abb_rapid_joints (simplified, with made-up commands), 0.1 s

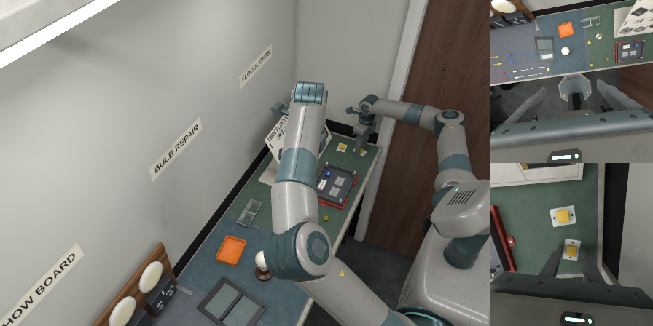R joints 67 83 -78 72 91 -78 1, 469 -763 20, 0 0 -100, -23 -97 0, 44. L joints 140 12 -92 80 -43 105 -106, 461 -7 548, 0 0 -100, 0 -100 0, 128. Torso joints 659. Base. Camera 208 673 1329, 38 -60 -71, -87 -49 -6
T_ROB_R: MoveAbsJ [66.7,83.2,-77.9,71.8,91.0,-78.2,1.4], v10, fine, tool0;
T_ROB_R: g_MoveTo 44.0;
T_ROB_L: MoveAbsJ [139.5,12.0,-91.9,80.3,-42.7,105.0,-106.0], v10, fine, tool0;
T_ROB_L: g_MoveTo 128.0;
Set_torso [658.8];
Set_base [0.0,0.0,0.0];

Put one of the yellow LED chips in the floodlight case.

T_ROB_R: MoveAbsJ [66.4,83.2,-78.1,71.8,91.1,-77.8,1.3], v30, fine, tool0;
